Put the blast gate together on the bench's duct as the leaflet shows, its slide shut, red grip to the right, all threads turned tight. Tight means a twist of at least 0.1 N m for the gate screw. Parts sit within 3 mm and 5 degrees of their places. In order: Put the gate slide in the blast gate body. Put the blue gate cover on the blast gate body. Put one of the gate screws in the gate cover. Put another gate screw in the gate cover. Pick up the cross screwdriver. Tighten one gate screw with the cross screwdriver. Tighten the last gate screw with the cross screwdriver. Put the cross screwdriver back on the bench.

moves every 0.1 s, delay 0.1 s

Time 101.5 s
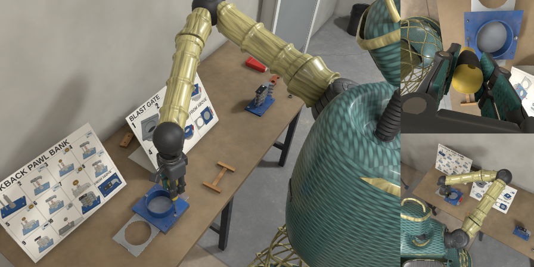C547 R476731408500600499441501581031e504638520

R499511498500504500500
R499508498500522500500e497504498
R499502499500540500500e499501498
R500501499500549500500e500500500
R500501499500551500500
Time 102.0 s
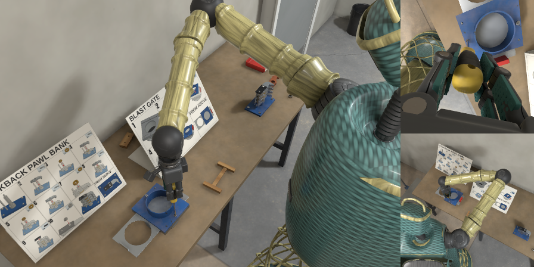C547 R475734407500600499479501598031e503639519

R499501499500550500500e499499498
R499501499500551500500e499501499
R499501500500550500500e500500500
R499501500500550500500e500499500
R499501500500551500500e500499499
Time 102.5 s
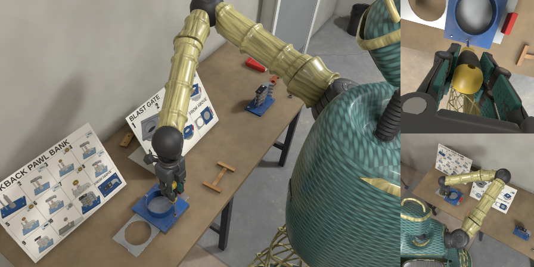C547 R475734407500600499569501573031e503638518

R499501500500551500500e500498499
R499501500500551500500e500498499
R499501500500551500500e500499500
R499501500500550500500
R499501501500550500500e501498501
